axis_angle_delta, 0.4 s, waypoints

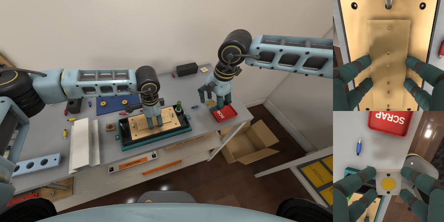R 453 -171 952, 0 0 -100, -82 -57 0, 32, tips 19 -24 130, 19 24 130, -19 24 130, -19 -24 131. L 427 56 863, -1 0 -100, 95 30 -1, 44, tips 18 30 130, 19 -30 131, -19 -30 131, -19 30 131. Base. Head 0 55. Camera 127 -1 1365, 57 0 -82, 0 -100 0

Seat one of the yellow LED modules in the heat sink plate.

right position: 0.0 0.0 0.0; rotation: 0.00 0.01 -1.00 0.4; gripper: 1.7; thumb: 0.0 0.3 0.0; index: 0.0 -0.6 -0.1; middle: 0.0 -0.7 -0.1; ring: 0.0 0.6 -0.1
left position: -0.1 0.0 -0.9; rotation: 0.59 -0.80 0.00 0.8; gripper: 2.9; thumb: 0.0 -1.4 -0.3; index: 0.0 2.4 -0.7; middle: 0.0 2.4 -0.7; ring: 0.0 -2.4 -0.7
base: 0.0 0.0 0.0
